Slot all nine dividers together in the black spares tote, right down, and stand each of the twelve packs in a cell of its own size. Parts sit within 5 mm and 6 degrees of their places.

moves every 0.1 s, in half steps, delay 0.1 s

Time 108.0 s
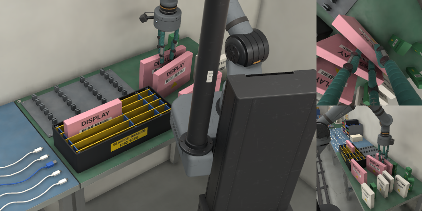C540 R525769643500600499440501580038e549656604

R500410500
R501388496
R494376487
R487380473e515458454
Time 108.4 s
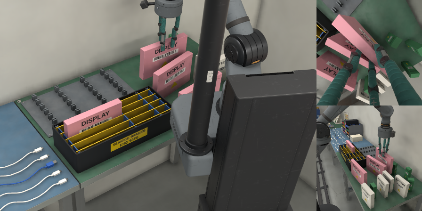C540 R525749643500600500440500580038e552646597

R473398446
R462422420
R451452400
R446478386
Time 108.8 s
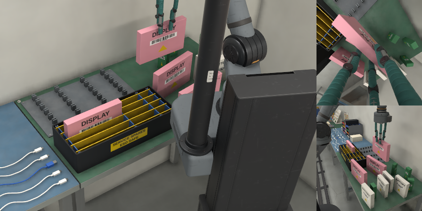C540 R519729630500600501440499580038e553637583

R444494382
R444498384
R444500384498500500500
R444500384
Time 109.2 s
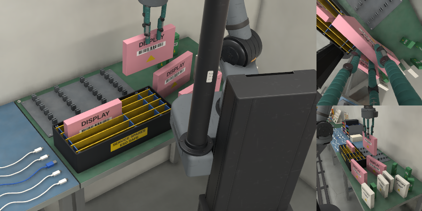C540 R507727605501600500440500580038e550633570

R446500384
R446498386
R444500386
R444502386
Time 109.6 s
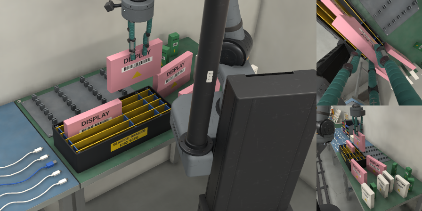C540 R495727580501600501440500580038e545631561

R446508386
R448514387
R449528391
R451542400
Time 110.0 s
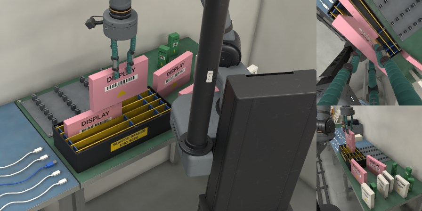C540 R483730556501600501440500580038e534632552

R464554422
R475560449
R488550475
R496536491e484516499
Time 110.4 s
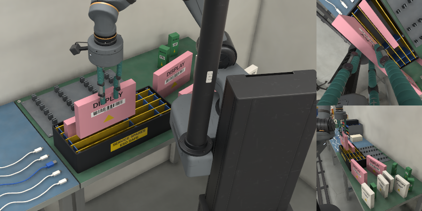C540 R476742541501600501440500580038e523636546

R500518500
hold
R500498502
hold
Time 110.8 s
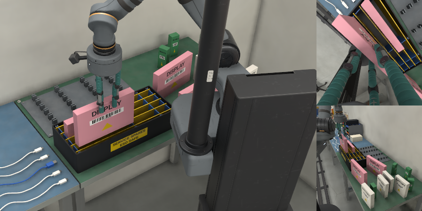C540 R475745540501600500440500580038e522637547

R500500502500502500500
R498504502
R498510500
R498518500
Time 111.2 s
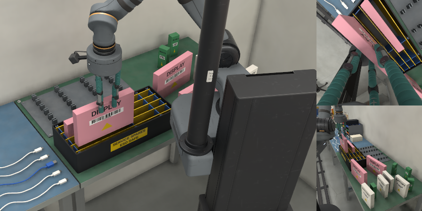C540 R475746541501600500441500581038e521638547

R500526500
R500542500
R500558500
R500568500
